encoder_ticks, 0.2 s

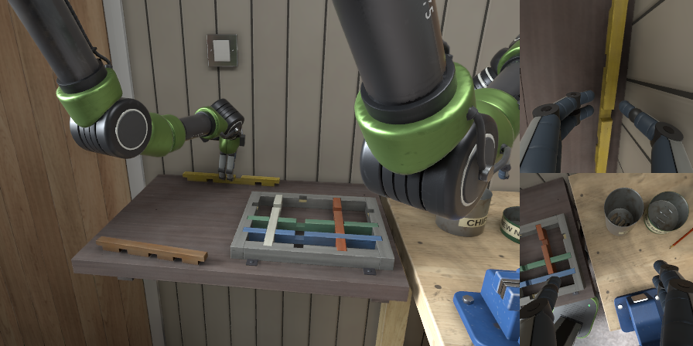R joints 6 29 82 47 -112 71, 665 -185 212, 29 14 -95, 41 -91 -1, 126, tips 0 -75 146, 12 74 147, -12 74 147. L joints 13 17 70 144 38 37, 650 425 43, 17 26 -95, 81 51 28, 34, tips 0 26 145, 12 -25 147, -12 -25 146. Torso joints 762. Base. Camera -79 -365 464, 69 63 -37, 67 -74 -1
2120,2380,2983,2588,776,2859,126,0,-75,146,12,74,147,-12,74,147,2198,2240,2839,3682,2480,2463,34,0,26,145,12,-25,147,-12,-25,146,762,0,0,2048

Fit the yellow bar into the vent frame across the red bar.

2120,2380,2985,2588,775,2859,126,0,-75,146,12,74,147,-12,74,147,2206,2247,2800,3688,2441,2474,34,0,26,146,12,-25,147,-12,-24,146,762,0,0,2048
